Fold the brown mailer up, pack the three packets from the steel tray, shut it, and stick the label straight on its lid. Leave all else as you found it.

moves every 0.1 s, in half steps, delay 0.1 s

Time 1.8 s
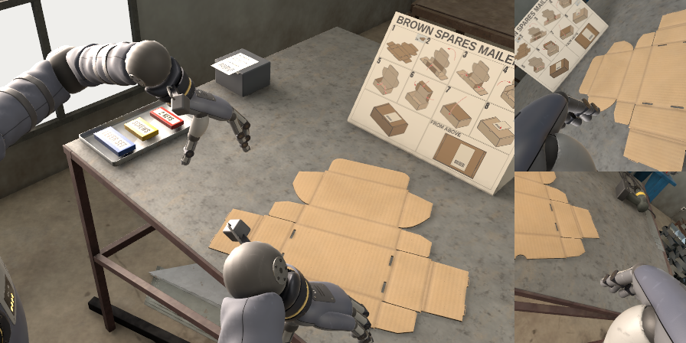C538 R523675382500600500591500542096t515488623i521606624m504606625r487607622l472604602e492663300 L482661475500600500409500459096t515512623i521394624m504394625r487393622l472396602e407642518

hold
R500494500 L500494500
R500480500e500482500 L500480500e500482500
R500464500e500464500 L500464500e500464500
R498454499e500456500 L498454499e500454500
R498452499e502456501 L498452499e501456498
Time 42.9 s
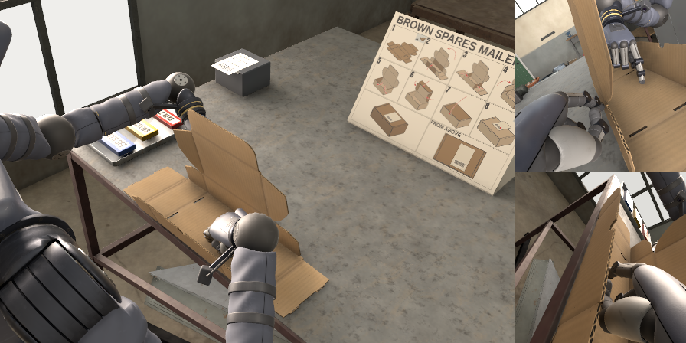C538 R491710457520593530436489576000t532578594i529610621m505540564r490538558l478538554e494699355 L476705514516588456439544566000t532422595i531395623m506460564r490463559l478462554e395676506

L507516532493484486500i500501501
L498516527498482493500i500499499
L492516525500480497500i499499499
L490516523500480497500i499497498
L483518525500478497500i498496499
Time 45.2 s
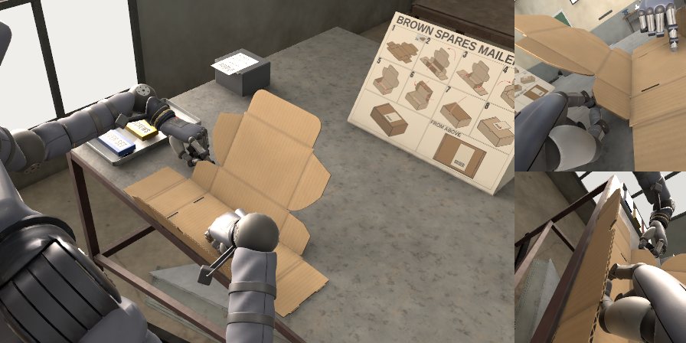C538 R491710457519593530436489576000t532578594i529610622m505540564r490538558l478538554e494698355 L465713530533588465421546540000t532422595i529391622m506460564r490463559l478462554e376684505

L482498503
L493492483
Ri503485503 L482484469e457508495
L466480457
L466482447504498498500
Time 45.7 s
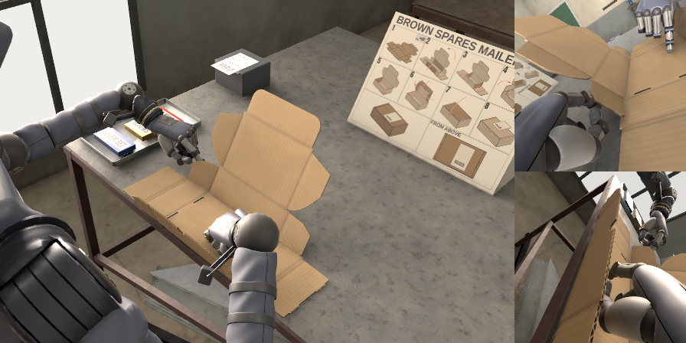C538 R491710457519593530436489576000t532578594i529610621m505540564r490538558l478538554e494699355 L459710525533589468419544538000t532422595i528391621m506460564r490463559l478462554e364686503

L482486442510496495500i501499500
L501492440518496492500
L516498442522496490500
L528502453522494490500i502499499
L537504463520494489500
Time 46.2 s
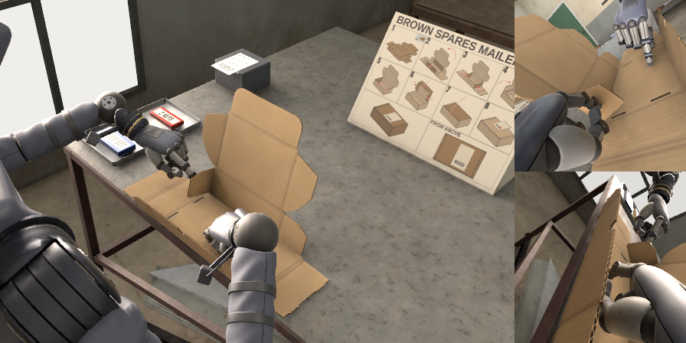C538 R491710457519593530436489576000t532578594i529610621m505540564r490538558l478538554e494699355 L459708510541590485420543541000t532422595i528391622m506460564r490463559l478462554e353691497

L542508476518496489500
L541512486515496492500
L535512496510496495500
Ri503484504 L528512501
L516508503
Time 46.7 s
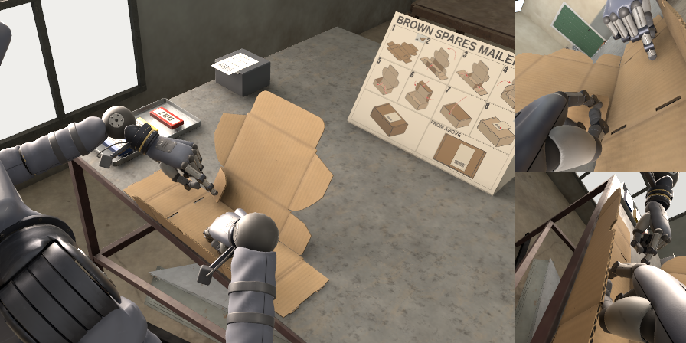C538 R491710457519593530436489576000t532578594i529610621m505540564r490538558l478538554e494699355 L469710507547588496421544543000t532422595i530390621m506460564r490463559l478462554e358694494

hold
hold
Li499500500
Ri503484505
hold
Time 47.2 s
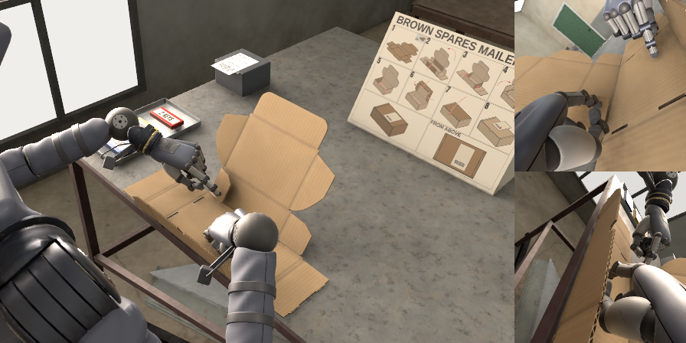C538 R491710457519593530436489576000t532578594i529610621m505540564r490538558l478538554e494699355 L470710507547588496421544543000t532422595i529390621m506460564r490463559l478462554e358694494

hold
L499500502499500502500
Ri503485504 L478494504495502503500i499500501
Ri503486504 L455488506490504505500
L442492503490504505500
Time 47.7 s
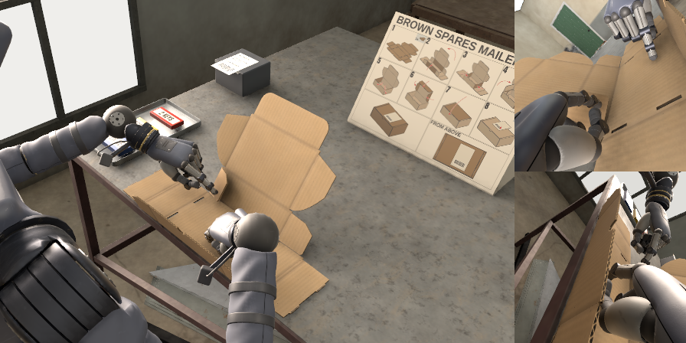C538 R491710457519593530436489576000t532578594i529610622m505540564r490538558l478538554e494699355 L465709507545589492421544543000t532422595i528389621m506460564r490463559l478462554e354693495

Ri503486503 L438496499495504503500i500501500
Ri503485503 L431498506
L426498515500500500500
Ri503485504 L420500516503500500500
L416502509504500498500
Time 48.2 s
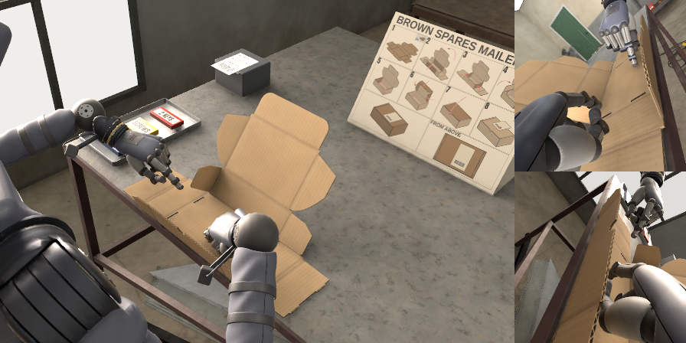C538 R491710457519593530436489576000t532578594i529610621m505540564r490538558l478538554e494699355 L445708510545589491421544543000t532422595i528390621m506460564r490463559l478462554e337688493

L413508496
L415510485500498500500
L427510471500498500500
L442510457
L459510449
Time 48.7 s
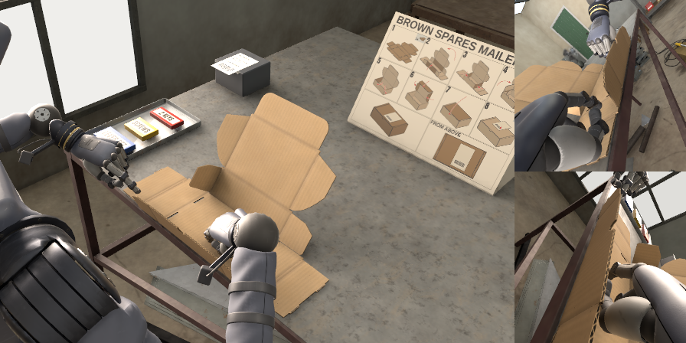C538 R491710457519593530436489576000t532578594i529610621m505540564r490538558l478538554e494699355 L423710504546589493421544543000t532422595i528390621m506460564r490463559l478462554e317682481

L479506448
L504502453
L524500463
L533498483
L534494503
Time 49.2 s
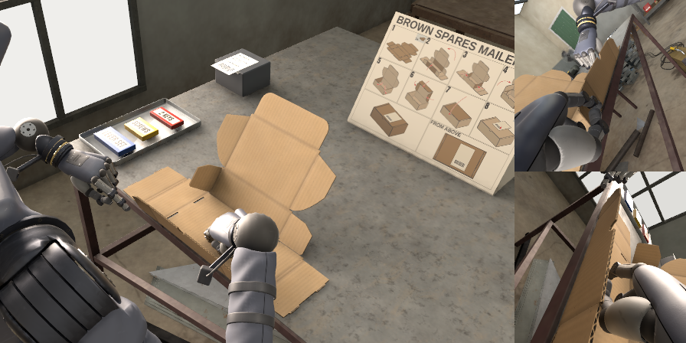C538 R491710457519593530436489576000t532578594i529610621m505540564r490538558l478538554e494699355 L425710493546589493421544543000t532422595i528390621m506460564r490463559l478462554e314683477

L539492526
L546492542
L557496538495506503500
L564500524489510506500
L567506508484514510500
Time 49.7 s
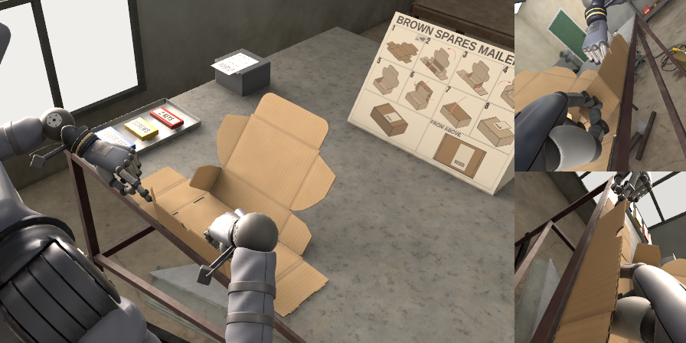C538 R491710457520593530436489576000t532578594i529610622m505540564r490538558l478538554e494699355 L438708500543589487422544545000t532422595i529391622m506460564r490463559l478462554e329687489

Ri503486503 L565510492480518511500
L555508479478520513500
L543508469480520514500
L530508462484518513500i500498499
L519510463487514509500
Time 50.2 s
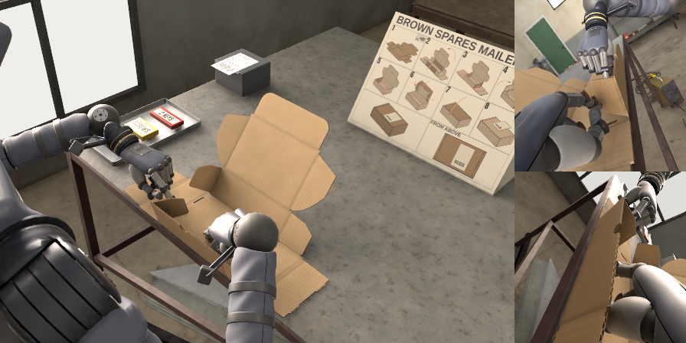C538 R491710457519593530436489576000t532578594i529610621m505540564r490538558l478538554e494699355 L450711493528589464426544551000t532422595i528391622m506460564r490463559l478462554e350691496

Ri503485504 L508510467492508506500
L499508470
L497506482
hold
hold
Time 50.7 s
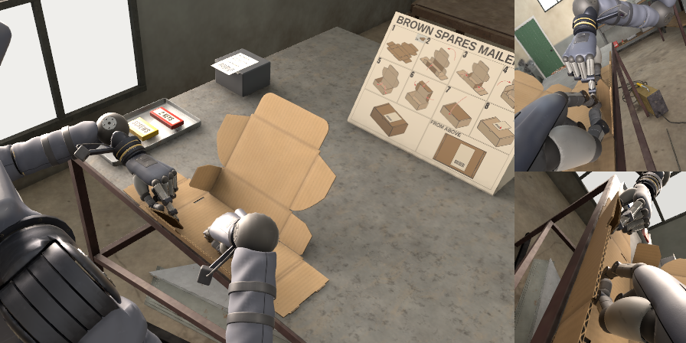C538 R491710457520593530436489576000t532578594i529610621m505540564r490538558l478538554e494699355 L451712487524588460426544552000t532422595i528389621m506460564r490463559l478462554e351692495

Li501500500
hold
hold
Ri503484505 L502500501
L500500506501498498500
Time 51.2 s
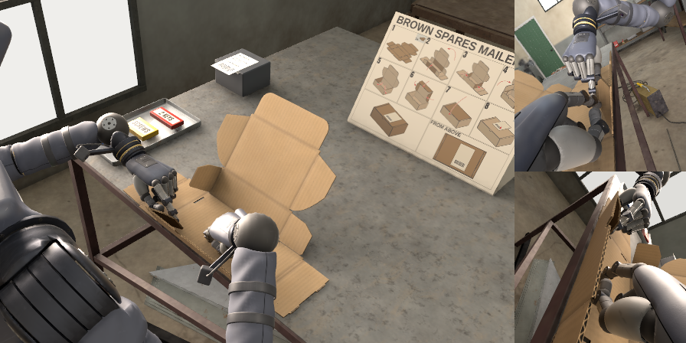C538 R491710457519593530436489576000t532578594i529610621m505540564r490538558l478538554e494699355 L451712487524588460426544552000t532422595i529389621m506460564r490463559l478462554e351692495

L496494529505494497500i501501500
L488488550511490494500
Ri504485504 L476486558515486489500i500501501
L464488556519484487500
Ri504486504 L460486561522486490500
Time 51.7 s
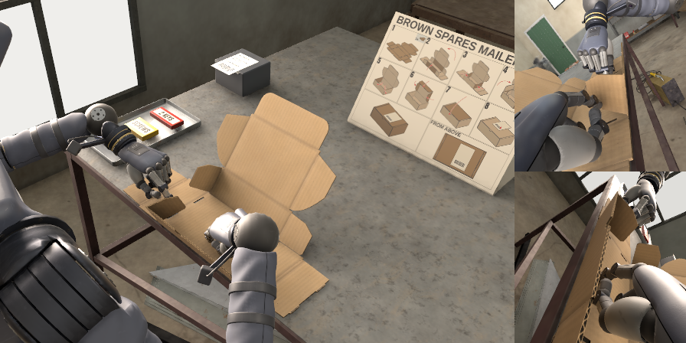C538 R491710457519593530436489576000t532578594i529610622m505540564r490538558l478538554e494699355 L446709499535590473424544549000t532422595i529390622m506460564r490463559l478462554e343689495

L463484564521490494500
L480490541513496498500
Ri503485503 L495498515
hold
Ri504486503
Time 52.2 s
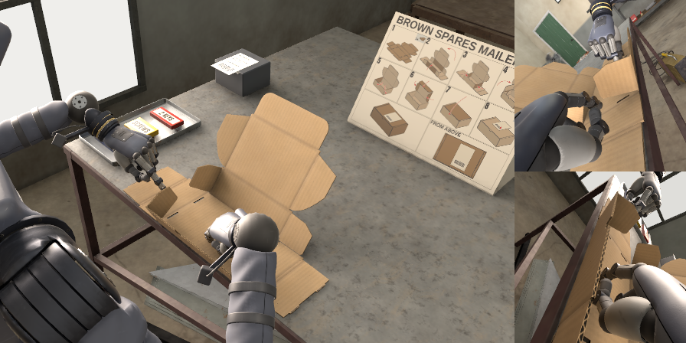C538 R491710457519593530436489576000t532578594i529610621m505540564r490538558l478538554e494699355 L441707508538591484424541550000t532422595i529390622m506460564r490463559l478462554e338686496

R503516497 L502502501
R503496497490498496500
R507474495489498501500
R526466485489500506500
R546466471490504512500i498505499 L500498506500500503500
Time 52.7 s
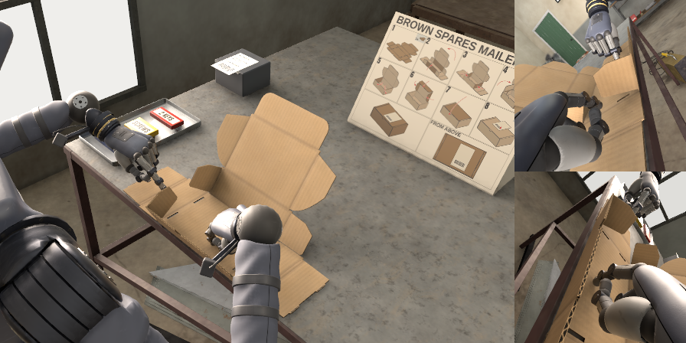C538 R494706456517595525436491576000t532578594i533596625m505540564r490538558l478538554e498696357 L441707509538591483423541550000t532422595i529390622m506460564r490463559l478462554e338686496

R566476457490508518500i496511497e523478480 L502492541504498514500
R583486447492508522500i497512497e519480469 L503488579506496524500
R591496447492508522500i498507498 L507490596507496525500
R594498452491510519500 L515494590507496525500
R596500459491510513500 L528502575509496523500
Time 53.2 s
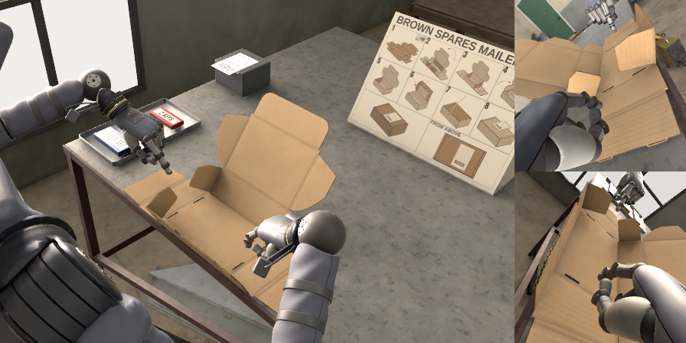C538 R515702442500599517444486582000t532578594i529609622m505540564r490538558l478538554e504690350 L442705528521597489416524549000t532422595i529390622m506460564r490463559l478462554e349679506

R597504465494508510500i500501500 L538510557510496519500
R594508473495508509500 L526510531
R588512487495506506500 L509504511503498503500
R572516509496506502500
R556524527497506500500 L498502499
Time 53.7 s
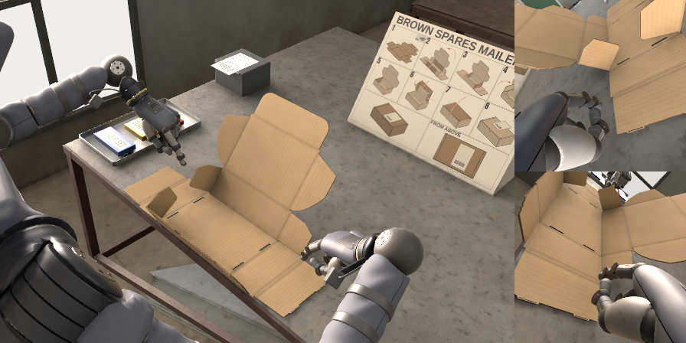C538 R539705437493599512451486586000t532578594i529610622m505540564r490538558l478538554e511683354 L447707536512599493413514548000t532422595i529390622m506460564r490463559l478462554e359677510

R531534522 L498518499
R511536509 L500530500
R497530500 L500528497
R494520498 L498518496
R494510495 L494510495
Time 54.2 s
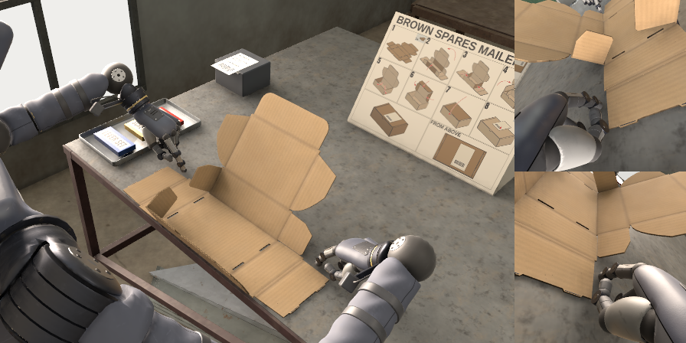C538 R543713440493599512452487587000t532578594i529611621m505540564r490538558l478538554e510684357 L447712536512599493413514548000t532422595i529390622m506460564r490463559l478462554e359679509

R491504489 L491504492i500499499
R486504488i501500500 L489504488
R486502485 L488502487
R482502481i501497500 L486502485499502502500i500502501
R480502477500502500500 L485502484i501503501
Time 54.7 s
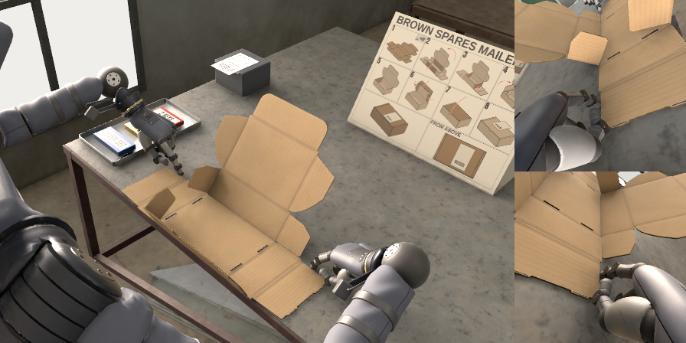C538 R539713437494599512452486587000t532578594i529612621m505540564r490538558l478538554e509686353 L444713533512599493413514548000t532422595i528388620m506460564r490463559l478462554e355679508

R482502481 L486500485502502501500i501504501
R488502487 L491500489
R492502493 L494502495i501503501
R498500499 L498498499i500504502
R505490504499500502500i501498501 L501470498500502500500
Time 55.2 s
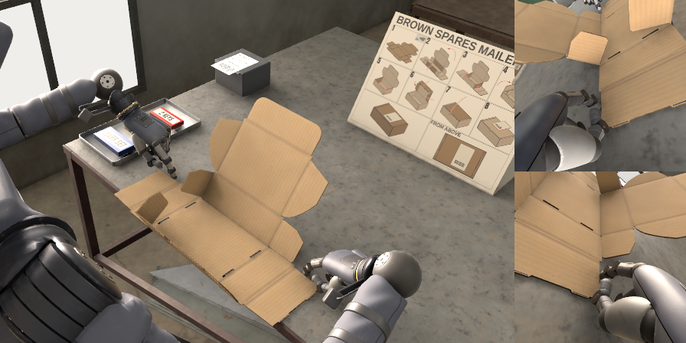C538 R536713434493599513453486587000t532578594i529611620m505540564r490538558l478538554e507687348 L442713530512599493414514549000t532422595i529390621m506460564r490463559l478462554e352679507

R509484511500500503500 L502442491i500503502
R511490520508500509500i500499501 L498428469504504498500i500499500
R515502526513502516500i499500500 L490430444505506497500i500497499
R515514532517502520500i499501500 L490436426505508497500e466480502
R514522533519502524500 L498444416507508498500
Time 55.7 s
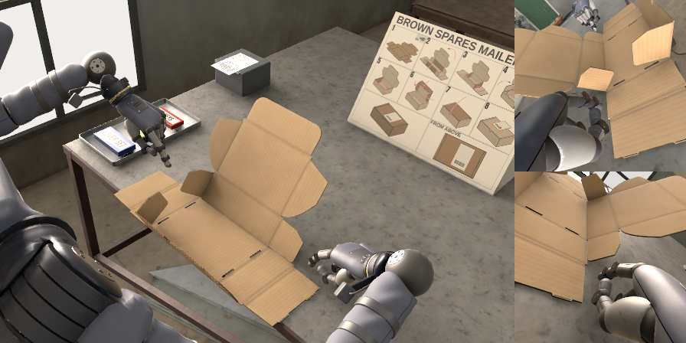C538 R539712440483596521456474586000t532578594i529609621m505540564r490538558l478538554e508687356 L441695519514599497416513553000t532422595i529391622m506460564r490463559l478462554e346674509

R514526536520502525500 L519458414508508499500
R512524535519502521500 L539470412509510502500
R507514522511502512500 L556482414509510505500
R502504507 L563494417508508507500
R500500500 L567510423508508507500
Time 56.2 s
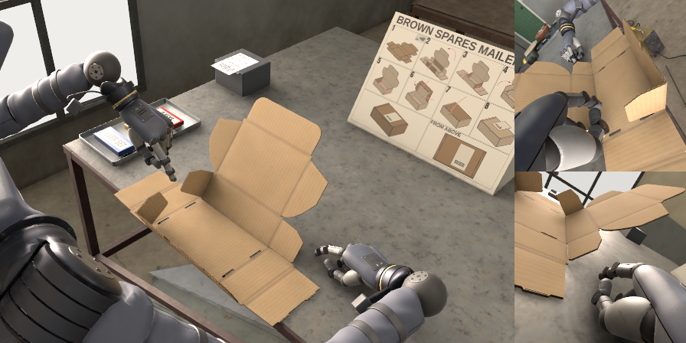C538 R541716447468589533463457582000t532578594i529610621m505540564r490538558l478538554e507687365 L452688496511599504421506560000t532422595i529390622m506460564r490463559l478462554e359676511

R498500499500500500500 L566524430508506507500
L557538443506504508500
L546546456505504507500
R500500500 L529554470
L516558482
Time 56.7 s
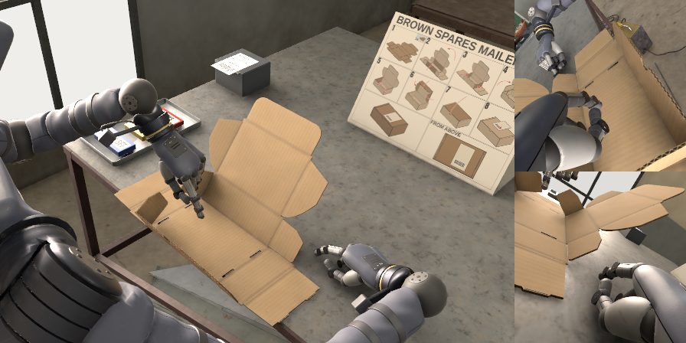C538 R541717447468589533463457582000t532578594i529610621m505540564r490538558l478538554e507687365 L465699482504599509423498564000t532422595i529390622m506460564r490463559l478462554e375681507

L507554492
L504544495
L501536498
L500530500
L499520502
